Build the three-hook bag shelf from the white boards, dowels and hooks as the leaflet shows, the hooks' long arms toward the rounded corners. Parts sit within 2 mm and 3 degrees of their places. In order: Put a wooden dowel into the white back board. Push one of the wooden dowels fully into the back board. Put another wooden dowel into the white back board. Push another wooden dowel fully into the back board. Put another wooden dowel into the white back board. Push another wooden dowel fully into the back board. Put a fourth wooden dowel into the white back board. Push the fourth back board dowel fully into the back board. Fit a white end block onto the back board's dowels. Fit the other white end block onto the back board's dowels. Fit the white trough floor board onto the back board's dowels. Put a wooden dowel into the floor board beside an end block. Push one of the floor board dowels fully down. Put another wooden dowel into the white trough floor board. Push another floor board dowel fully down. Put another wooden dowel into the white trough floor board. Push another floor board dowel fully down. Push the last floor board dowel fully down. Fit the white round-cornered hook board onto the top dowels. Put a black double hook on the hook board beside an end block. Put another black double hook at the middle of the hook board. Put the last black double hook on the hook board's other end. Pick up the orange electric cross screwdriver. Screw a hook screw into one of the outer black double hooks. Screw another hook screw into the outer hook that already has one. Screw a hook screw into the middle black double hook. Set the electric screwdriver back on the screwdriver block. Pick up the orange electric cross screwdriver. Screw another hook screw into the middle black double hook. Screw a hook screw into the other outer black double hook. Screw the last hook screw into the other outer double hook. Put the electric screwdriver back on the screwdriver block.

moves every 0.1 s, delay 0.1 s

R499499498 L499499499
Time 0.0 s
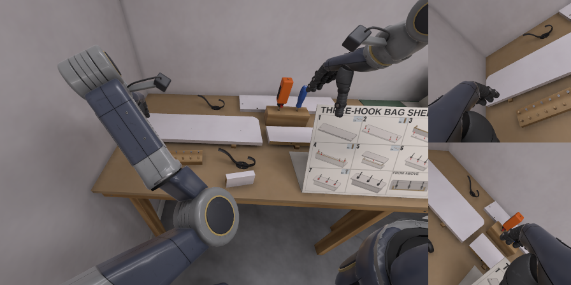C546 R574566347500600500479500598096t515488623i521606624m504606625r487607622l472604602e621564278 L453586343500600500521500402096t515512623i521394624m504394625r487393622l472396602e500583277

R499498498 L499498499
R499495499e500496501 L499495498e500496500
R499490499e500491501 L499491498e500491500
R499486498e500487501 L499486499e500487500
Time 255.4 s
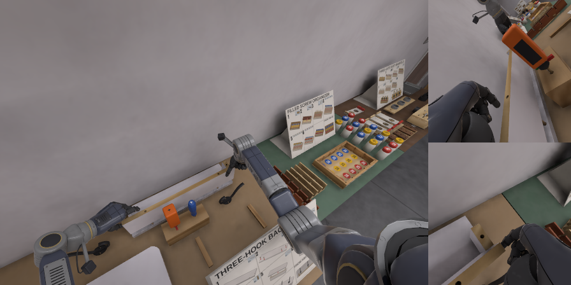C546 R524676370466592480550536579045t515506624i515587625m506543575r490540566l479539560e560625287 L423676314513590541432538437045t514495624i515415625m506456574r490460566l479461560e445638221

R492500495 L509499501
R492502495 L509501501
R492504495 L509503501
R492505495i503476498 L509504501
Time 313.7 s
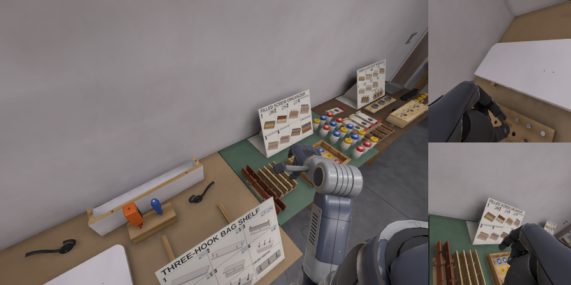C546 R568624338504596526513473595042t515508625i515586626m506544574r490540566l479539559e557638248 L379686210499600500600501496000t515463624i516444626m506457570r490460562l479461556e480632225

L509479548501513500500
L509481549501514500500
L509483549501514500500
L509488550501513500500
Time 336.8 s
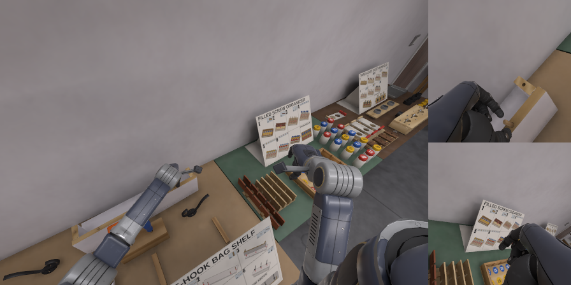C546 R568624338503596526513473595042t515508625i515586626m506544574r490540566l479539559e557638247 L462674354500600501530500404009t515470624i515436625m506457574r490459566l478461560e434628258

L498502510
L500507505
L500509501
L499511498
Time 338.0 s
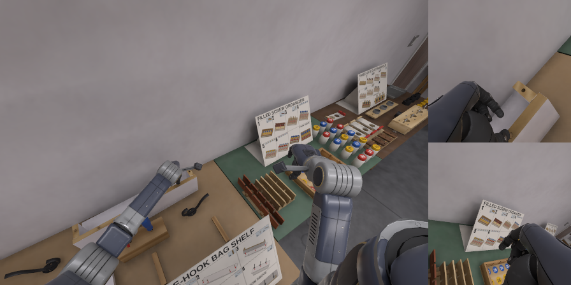C545 R567624339503596527514473595042t515508625i515586626m506544574r490540566l479539559e556638249 L462678361501600501529501404009t512471623i515436625m506457574r490459566l478461560e433625265

Lt506500502
Lt507500502
hold
L497518498t508500502
L497507498
L494495495t508501502
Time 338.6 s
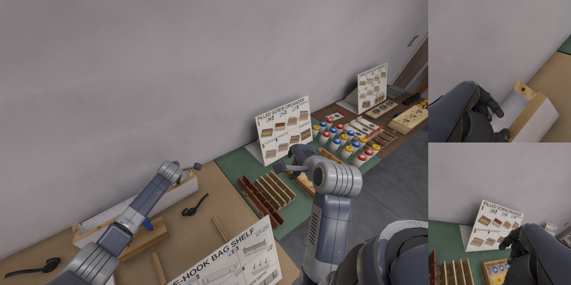C545 R567624339503596527514473595042t515508625i515586626m506544574r490540566l479539559e556638249 L462678361501600501529500404008t513470624i515436625m506457574r490459566l478461560e433625265

L490483490502499501500
L482472482503498501500t501501500
L473469471504497502500t496500499
L467470466504496502500t495500499
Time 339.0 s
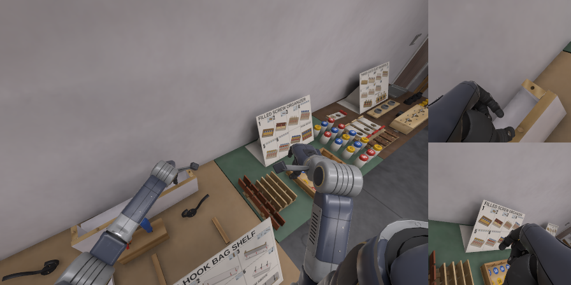C546 R568624337503597526513474596042t515508625i515586626m506544574r490540566l479539559e557638246 L458671354500600501531501405009t521471626i515436625m506457574r490459566l478461560e432628256

L466472467504496502500t496500499
L466473469504496502500
L466474470503496502500t499500500
L465473469503495502500t499500500
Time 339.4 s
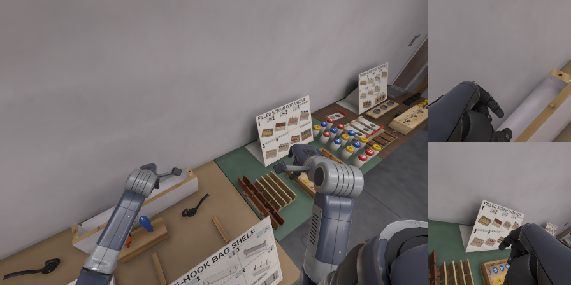C546 R568623338503596526514473595042t515508625i515586626m506544574r490540566l479539559e557638248 L443659342497600508536509407009t516471624i515436625m506457574r490459566l478461560e433634241

L466472468503495502500
L466472467503496502500
L465472467503496502500
L466472468503496502500
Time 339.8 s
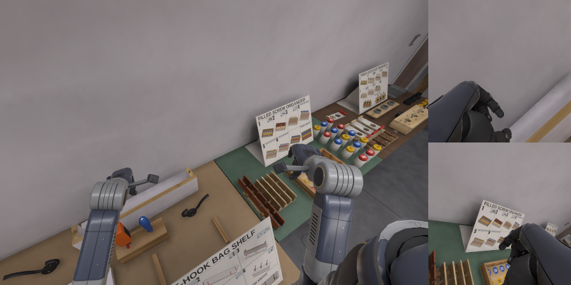C546 R568624338503596526513474595042t515508625i515586626m506544574r490540566l479539559e557638247 L428647328494599513542515410009t515471624i515436625m506457574r490459566l478461560e440637229

L467473469503496502500
L466473469504496502500
L466473469504496502500
L469475471503496502500
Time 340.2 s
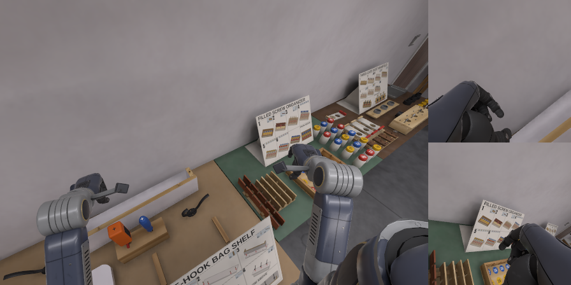C546 R568624338503596526513473595042t515508625i515586626m506544574r490540566l479539559e557638247 L413635315490598518547521414009t515471624i515436625m506457574r490459566l478461560e446638224

L474479475502497502500
L480484481502498501500
L488490488
L494494493500499501500
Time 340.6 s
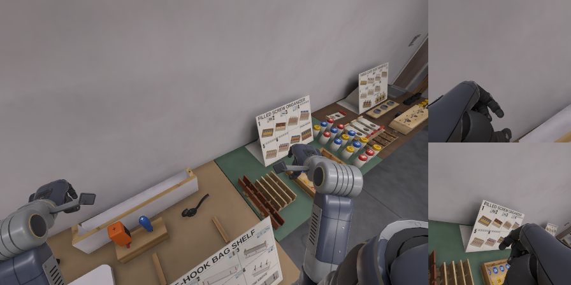C546 R568624338503596526513473595042t515508625i515586626m506544574r490540566l479539559e557638248 L402625305487597522550526417009t515471624i515436625m506457574r490459566l478461560e446638224

hold
hold
hold
hold
L499505492500498499500t500498500i500501500
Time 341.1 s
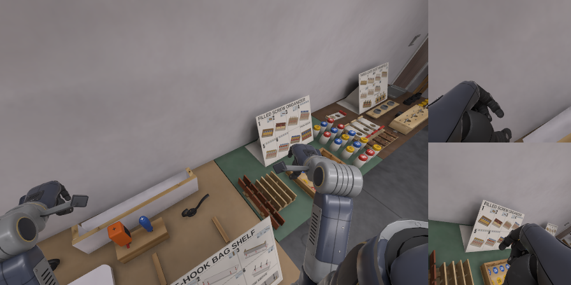C546 R568624338503596526513473595042t515508625i515586626m506544574r490540566l479539559e557638247 L400624303486597522551526418009t515471624i515436625m506457574r490459566l478461560e445638224

L497511483500495499500t500494499i500504499m500500499r500500499
L496517472500493498500t500499500i500501500m499500500r500501500
L495523463499490498500t500495499i500504499m500500499r500500499e554494486
L494528457499488497500t500502500i500499501m500500501r500500501
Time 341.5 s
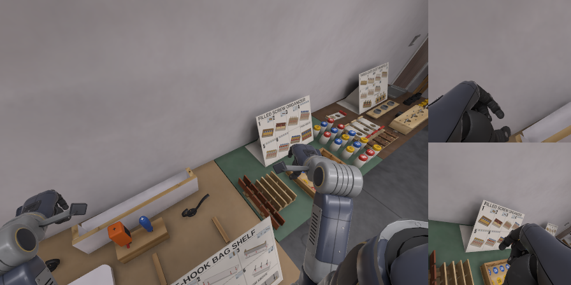C546 R568624338504596526513473595042t515508625i515586626m506544574r490540566l479539559e557638247 L399628296486597521556525421004t515467624i515438625m506457574r490460566l478461560e455638220

L494529455499488497500
L494530454498488497500
L492531454498487497500
L492531454498487497500
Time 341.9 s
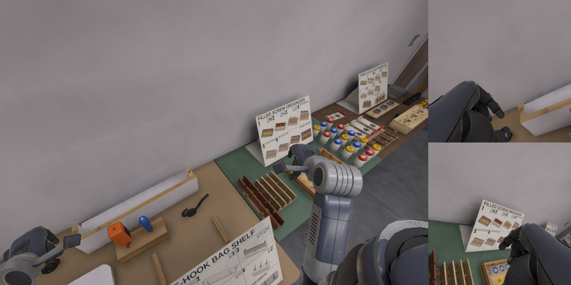C546 R568624338503596526514473595042t515508625i515586626m506544574r490540566l479539559e557638248 L396641277487598517571521432006t515468624i516437626m506457575r490460567l478461560e480631218

L492531453498488498500e529484508
L492531453498488498500e521487510
L493531453498487497500e514491509
L493530453498487497500e507495508
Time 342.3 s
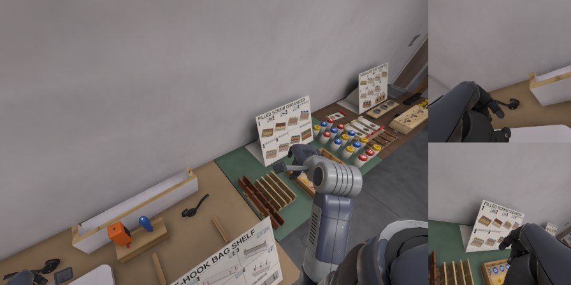C546 R568624338503596526513474595042t515508625i515586626m506544574r490540566l479539559e557638248 L393655257489599512583516446007t515469624i516437626m506457575r490460567l478461560e493625220

L492530453498487497500e502499509
L492530454498488497500e498501508
L492531454498488497500e494504508
L492531454498487497500e491506507
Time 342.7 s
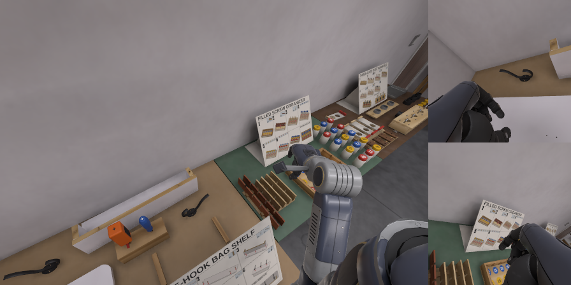C546 R568624338503596526513473595042t515508625i515586626m506544574r490540566l479539559e557638247 L390669237492599507592510463007t515469624i516437626m506457575r490460567l478461560e494624224

L493530454498487497500e488509507
L493530454498488497500e485510506
L493530453498488497500e482511506
L492530454498487498500
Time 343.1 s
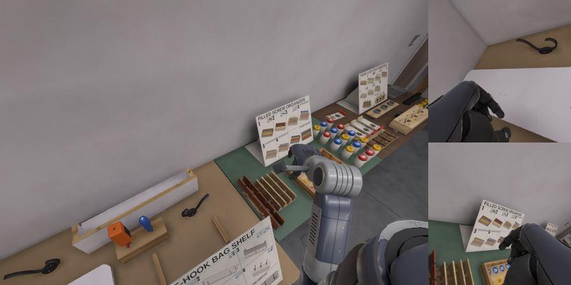C546 R568624338503596526514474595042t515508625i515586626m506544574r490540566l479539559e557638248 L387682217496600504598505481007t515469624i516437626m506457575r490460567l478461560e489627227

L492529456498488498500
L494523464499490498500
L496517474499493498500
L498511482499495499500
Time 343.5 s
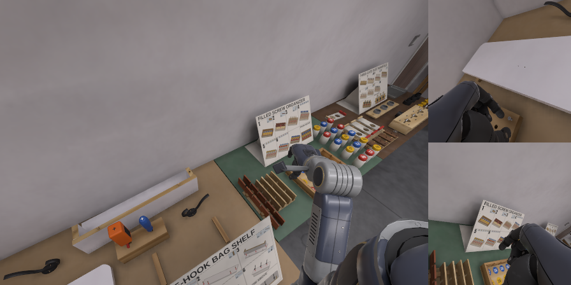C546 R568624338503596526513473595042t515508625i515586626m506544574r490540566l479539559e557638248 L384694199499600502600501498007t515469624i516437626m506457575r490460567l478461560e479632228

L499507488499497500500
L499503494499498500500
hold
hold
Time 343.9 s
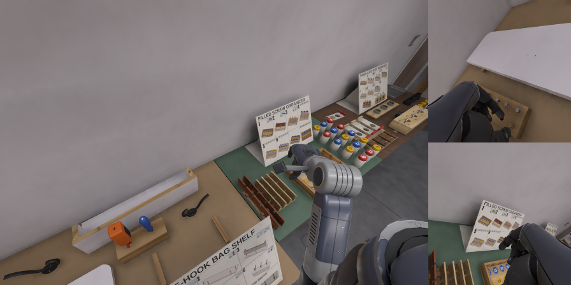C546 R568624338503596526513473595042t515508625i515586626m506544574r490540566l479539559e557638248 L384698193500600501600500504007t515469624i516437626m506457575r490460567l478461560e476633229

hold
hold
hold
L500508500500501500500
L500515501
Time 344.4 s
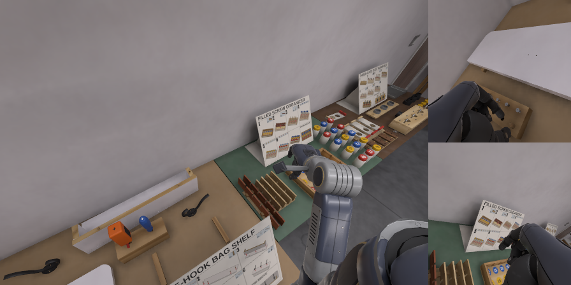C546 R568624338503596526513473595042t515508625i515586626m506544574r490540566l479539559e557638248 L384698193500600500600500504007t515469624i516437626m506457575r490460567l478461560e476633229

L500515500
L500511499499500499500
L500506499
L500502500500500500500
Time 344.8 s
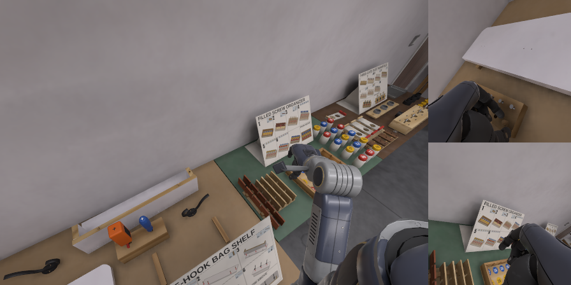C546 R568624338503596526513473595042t515508625i515586626m506544574r490540566l479539559e557638248 L384704194501600500600499503007t515469624i516437626m506457575r490460567l478461560e474634228

hold
Lt500497500i500505500
Lt500496500
hold
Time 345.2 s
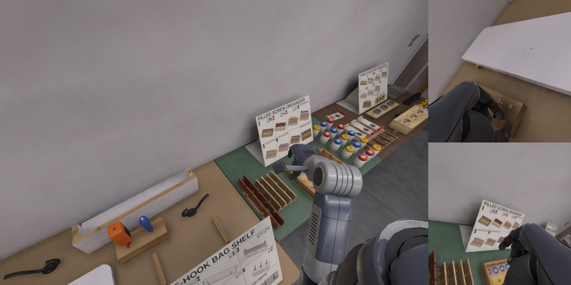C546 R568624338503596526513473595042t515508625i515586626m506544574r490540566l479539559e557638248 L384704194500600500600500503005t515468624i515439626m506457575r490460567l478461560e474634228

Lt500499500i500503499m500500499r500500499
Lt500498500i501504499m500500498r500500498l501500498
Lt500498499m500500497r500500497
Lm500500497r500500497l501500497
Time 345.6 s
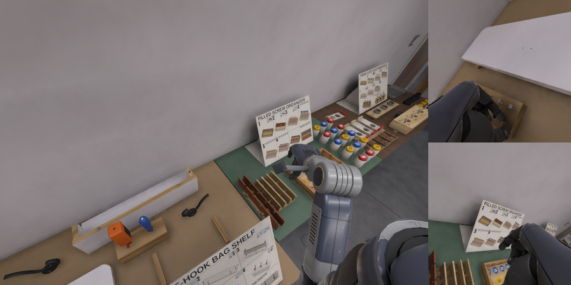C546 R568624338503596526513473595042t515508625i515586626m506544574r490540566l479539559e557638248 L384704194500600500600500503000t515465624i516444625m506457573r490460565l479461559e474634228

Lt500498499i500503499m500500497r500500497
Lr500499498l500499498
Lm500500498
hold
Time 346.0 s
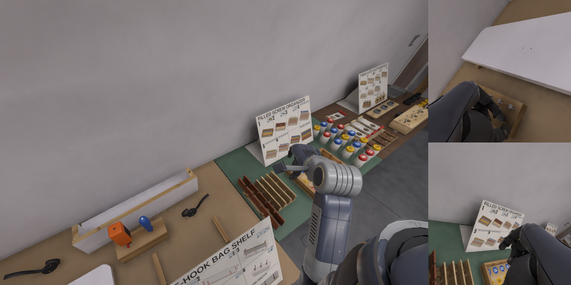C546 R568624338503596526513473595042t515508625i515586626m506544574r490540566l479539559e557638248 L384704194500600500600500503000t515465624i516445625m506457570r490459562l479460556e474634228

hold
hold
hold
hold
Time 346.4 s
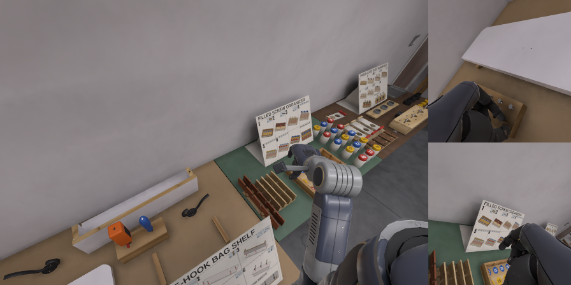C546 R568624338503596526513473595042t515508625i515586626m506544574r490540566l479539559e557638248 L384704194500600500600500503000t515465624i516445625m506456569r490459562l479460556e474634228

hold
hold
hold
hold
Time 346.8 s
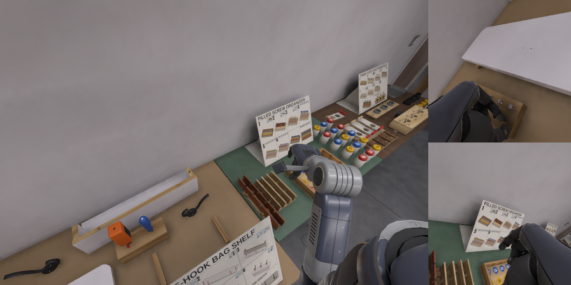C546 R568624338503596526513473595042t515508625i515586626m506544574r490540566l479539559e557638248 L384704194500600500600500503000t515465624i516445625m506456569r490459562l479460556e474634228

hold
hold
hold
hold
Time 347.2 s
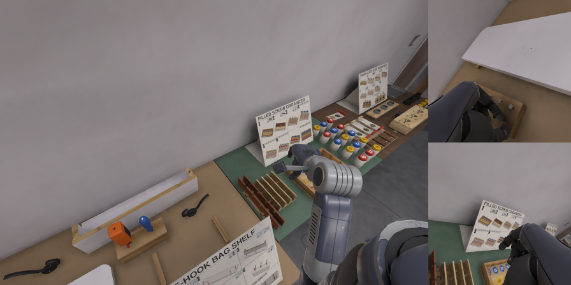C546 R568624338503596526513473595042t515508625i515586626m506544574r490540566l479539559e557638248 L384704194500600500600500503000t515465624i516445625m506456569r490459562l479460556e474634228

hold
L500495499
L501490499
L501488499
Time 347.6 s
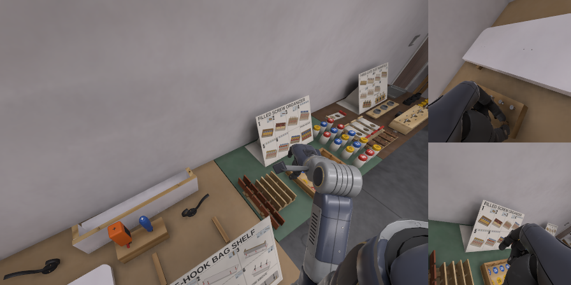C546 R568624338503596526513473595042t515508625i515586626m506544574r490540566l479539559e557638248 L384703194500600500600500503000t515465624i516445625m506456569r490459562l479460556e475634228

L500487499
L500483499
L500478501
L501474508501502500500
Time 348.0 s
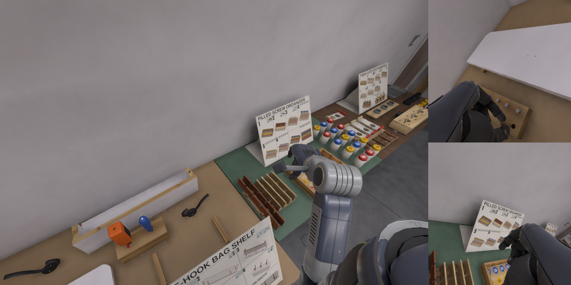C546 R568624338503596526513473595042t515508625i515586626m506544574r490540566l479539559e557638248 L384696194500600500600500503000t515465624i516445625m506456569r490459562l479460556e476633228

L503472517501505501500e511496502
L505472529501509502500e517492501
L507473539502511503500e522490498
L507474544502512503500e522489496
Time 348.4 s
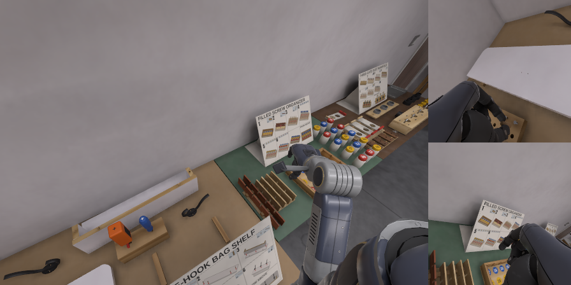C546 R568624338503596526513473595042t515508625i515586626m506544574r490540566l479539559e557638248 L385684204498600501600502494000t515465624i516445625m506456569r490459562l479460556e481631229

L507474545502512503500
L507473545502512502500
L507474544502513502500
L507474544502513503500
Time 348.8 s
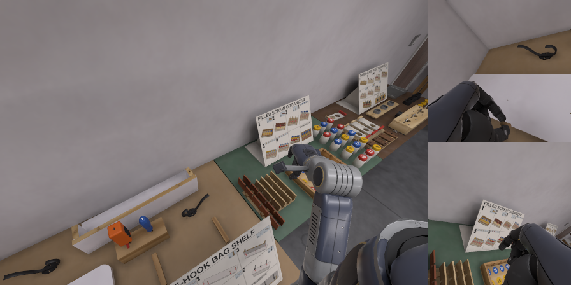C546 R568624338503596526513473595042t515508625i515586626m506544574r490540566l479539559e557638248 L388672224494600504597506476000t515465624i516445625m506456569r490459562l479460556e490626226

L507474544502512503500
L507473544502512503500e503498494
L507473544503513503500e498501494
L507474544503513502500e494503492
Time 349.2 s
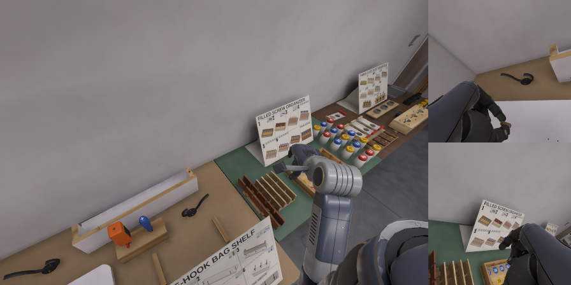C546 R568624338503596526514473595042t515508625i515586626m506544574r490540566l479539559e557638248 L391660244491599507590512458000t515465624i516445625m506456569r490459562l479460556e494624223

L506474545502512502500e489506491
L506473544502512503500e484509492
L507473544502513503500e478513493
L507473544502512502500e471515495
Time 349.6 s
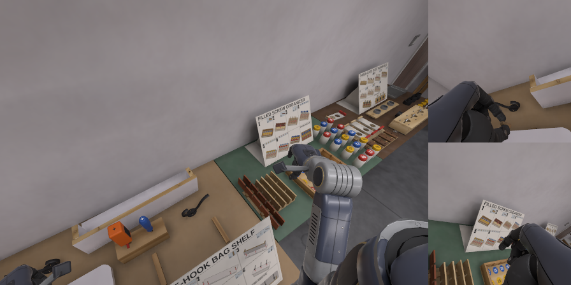C546 R568624338503596526513473595042t515508625i515586626m506544574r490540566l479539559e557638247 L394649264488599512580516442000t515465624i516445625m506456569r490459562l479460556e490626219

L507473544502512502500e464517497
L506474544502513503500
L506474544502513503500
L507474543502512503500
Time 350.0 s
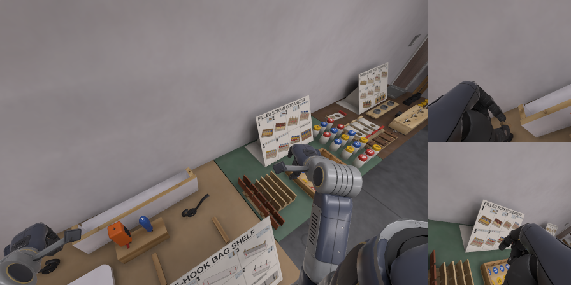C546 R568624338503596526513473595042t515508625i515586626m506544574r490540566l479539559e557638247 L396637284487598516567521428000t515465624i516445625m506456569r490459562l479460556e474634217

L507475540502511502500
L505479533502509502500
L504484524502507501500
L503489515501505501500
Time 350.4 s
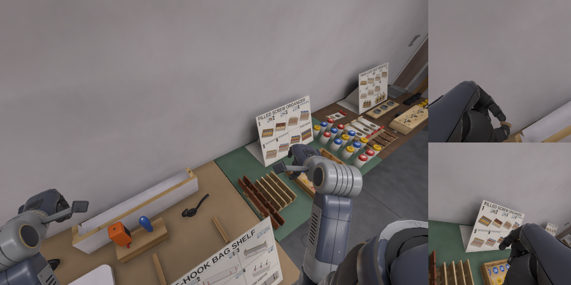C546 R568624338503596526513473595042t515508625i515586626m506544574r490540566l479539559e557638247 L399627301486597520554525420000t515465624i516445625m506456569r490459562l479460556e451638221

L502493509501503501500
L502496504501502500500
hold
hold
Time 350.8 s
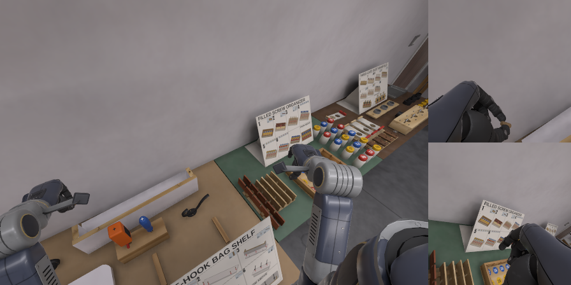C546 R568624338503596526513473595042t515508625i515586626m506544574r490540566l479539559e557638247 L400625305487597522551525418000t515465624i516445625m506456569r490459562l479460556e444638224

hold
L506504505500501500500
L514509512499503500500
L523514520498504499500
L530518527497506499500
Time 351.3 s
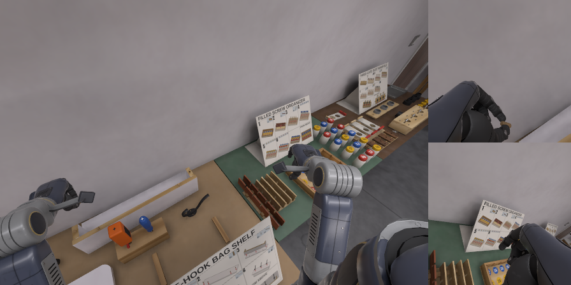C546 R568624338503596526513473595042t515508625i515586626m506544574r490540566l479539559e557638247 L403627308487597521549525416000t515465624i516445625m506456569r490459562l479460556e444638224

L534522531497507499500
L536523532497507499500
L537523533497507499500
L536522533497507499500e480496517
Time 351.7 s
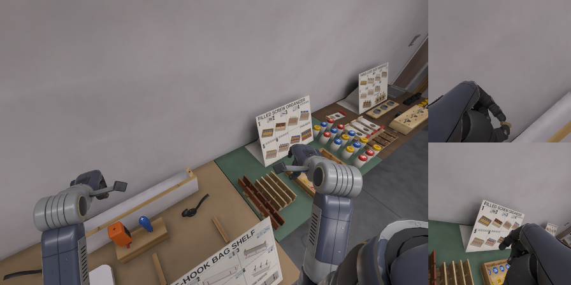C546 R568624338503596526513473595042t515508625i515586626m506544574r490540566l479539559e557638247 L417636321491598517541519411000t515465624i516445625m506456569r490459562l479460556e441637226

L536522532497508499500
L536523532497508499500
L537523533497507499500
L537523533497507499500
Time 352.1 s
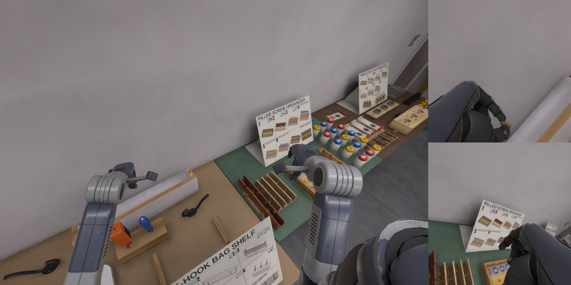C546 R568624338503596526513473595042t515508625i515586626m506544574r490540566l479539559e557638247 L433647336494599512531514406000t515465624i516445625m506456569r490459562l479460556e433635235

L537523533497508498500
L536522533497508498500
L536522533497507498500
L537522533498507498500
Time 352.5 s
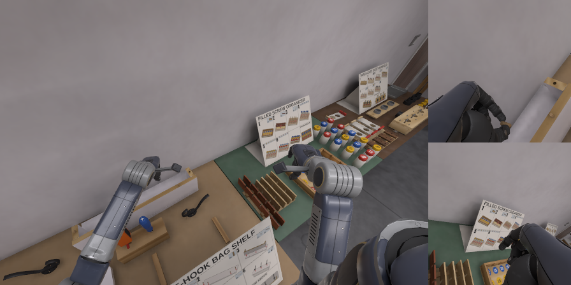C546 R568624338503596526513473595042t515508625i515586626m506544574r490540566l479539559e557638247 L449657350496600507520508402000t515465624i516445625m506456569r490459562l479460556e429630250

L537522533498508498500
L535522532497508499500
L530519528498506499500e514479535
L524514522499504498500
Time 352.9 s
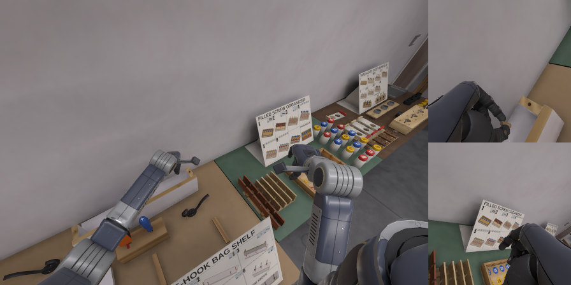C546 R568624338504596526513473595042t515508625i515586626m506544574r490540566l479539559e557638247 L465668365498600502509502400000t515465624i516445625m506456569r490459562l479460556e433622267

L516509514499503498500
L510504507500502499500
L504501502
hold
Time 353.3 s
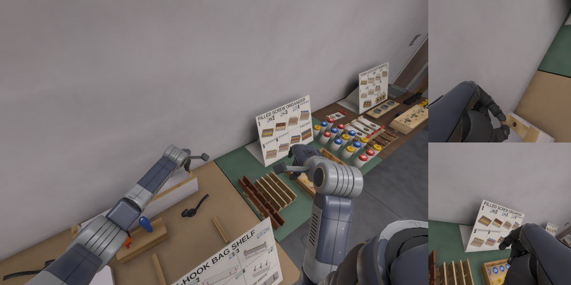C546 R568624337503596526513473595042t515508625i515586626m506544574r490540566l479539559e556638246 L473673372499600500504500400000t515465624i516445625m506456569r490459562l479460556e438616275

hold
L499499499
hold
hold
L500504500
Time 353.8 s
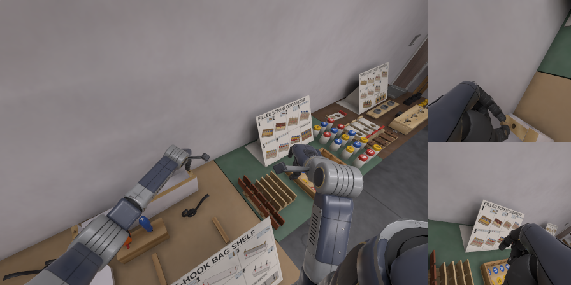C546 R568624338503596526513473595042t515508625i515586626m506544574r490540566l479539559e557638247 L473673373500600500504500400000t515465624i516445625m506456569r490459562l479460556e438616275

L500508500
L501507500
L500505500
L500504499
